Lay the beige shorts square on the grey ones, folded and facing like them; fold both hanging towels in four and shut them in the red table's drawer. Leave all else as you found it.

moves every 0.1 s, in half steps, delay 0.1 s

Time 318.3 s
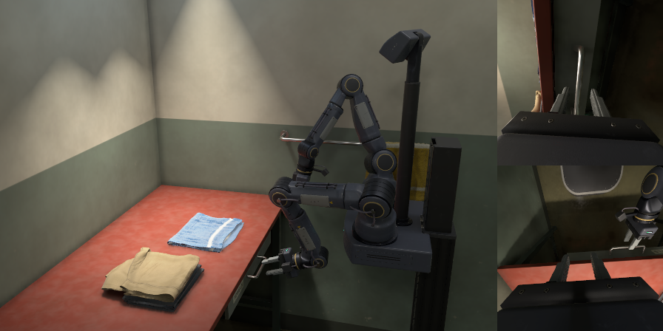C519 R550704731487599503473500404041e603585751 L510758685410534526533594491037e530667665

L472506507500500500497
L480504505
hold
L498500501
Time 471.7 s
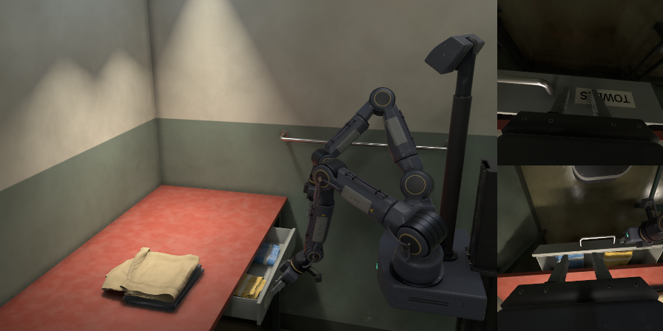C519 R557701692483598505473500404044e624592704 L517758647439577518472500404041e564636622

L426500516506498518500
L429498517506498518500e483534494
L430498516505498516500
L430498516503498512500
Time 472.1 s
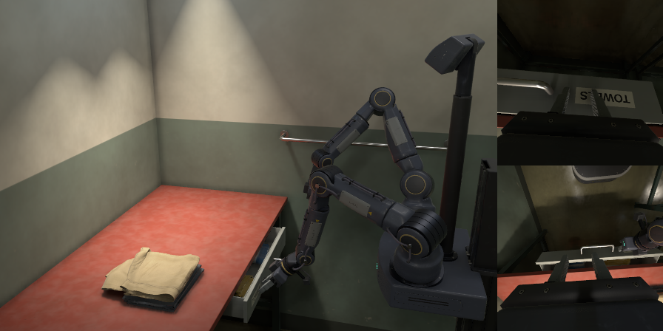C519 R557702692483598505473500404044e624592704 L505758650432570520472500404041e561642621

L432498515503498510500
L442498512
L454498509501498506500
L467496503
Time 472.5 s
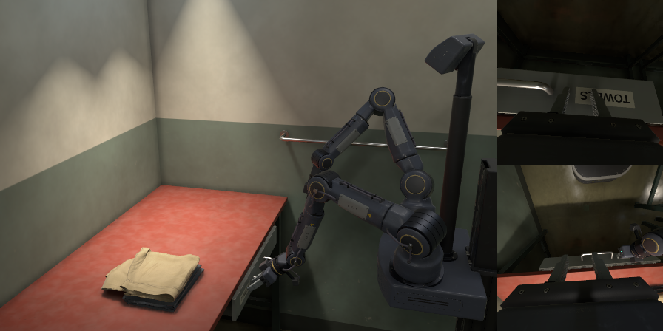C519 R557702692483598505473500404044e624592704 L496758653430568521472500404041e560646621

hold
R501498497
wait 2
L479498501
L473498502
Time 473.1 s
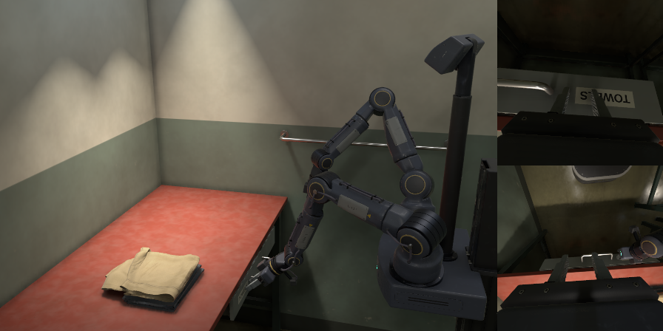C519 R557701692483598505473500404044e624592704 L496758653430568521472500404041e560646621

L472498503
L472498503
L473498502
L473498502
